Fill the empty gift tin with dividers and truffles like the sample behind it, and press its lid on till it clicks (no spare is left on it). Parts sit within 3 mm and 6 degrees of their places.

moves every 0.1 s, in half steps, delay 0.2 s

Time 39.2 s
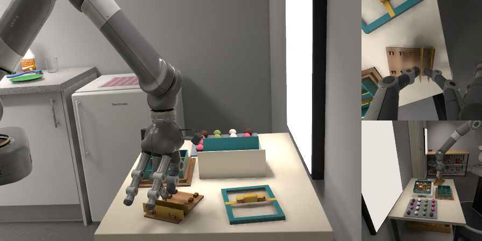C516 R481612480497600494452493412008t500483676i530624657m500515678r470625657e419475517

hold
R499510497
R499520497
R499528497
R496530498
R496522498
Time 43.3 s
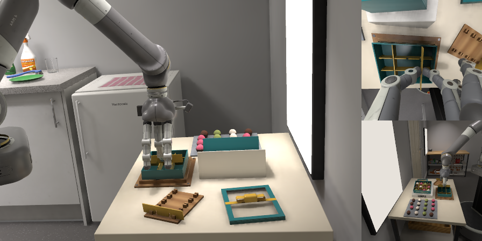C516 R476608534499600492489492401000t500488676i530597676m500509678r470596676e403473534

R499500502497500501500
R498502504496500500500
R499508502
R500510500
R501512498
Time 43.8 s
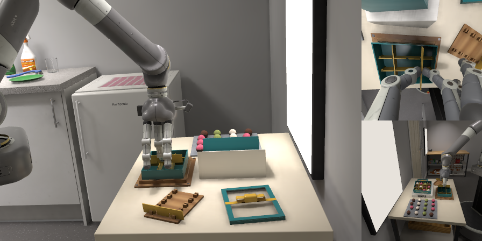C516 R476608534499600491489491401000t500488676i530597676m500509678r470596676e403474535

R500512500
R497510501
R500510500
R501510498
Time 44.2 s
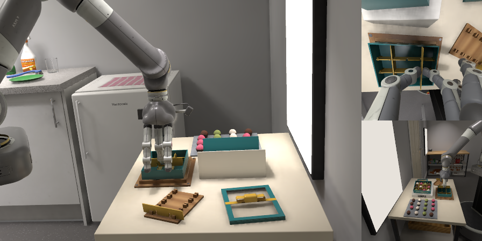C516 R476611534499600490489490401000t500488676i530597676m500509678r470596676e404475536

R500512500
R500512500
R500510500
R500510500
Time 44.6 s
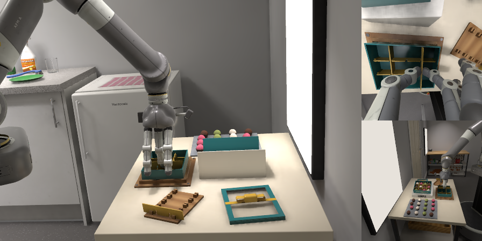C516 R476613534499600490489490401000t500488676i530597676m500509678r470596676e405476537

R500510500
R500510500
R500512500
R500512500
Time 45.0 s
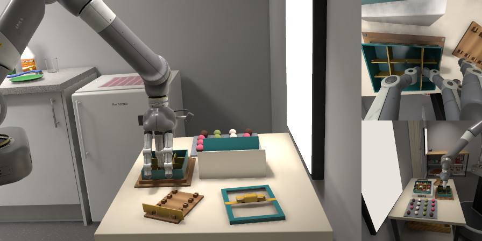C516 R476616534499600490489490401000t500488676i530597676m500509678r470596676e406477538

hold
R500502500
hold
hold
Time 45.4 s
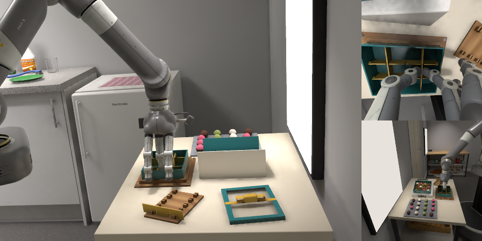C516 R476618534499600490489490401000t500488676i530597676m500509678r470596676e407478539

hold
Rt500504499m500494498
Rt500501500m500498500
Rt500499500m500501500
Rt500497500m500502500
Rt500496499m500503499
Rm500503499
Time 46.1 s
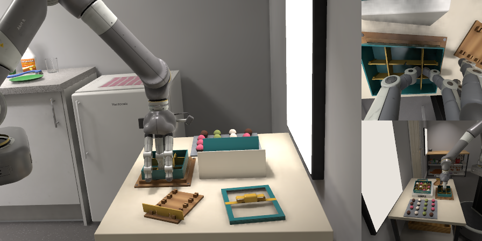C516 R476618534499600490489490401000t500488676i530597676m500511679r470596676e407478539

Ri500508496m500503500r500508496
Ri500513492r500514493
R500494500i500512493m500502500r500513493
R501480498m500502500
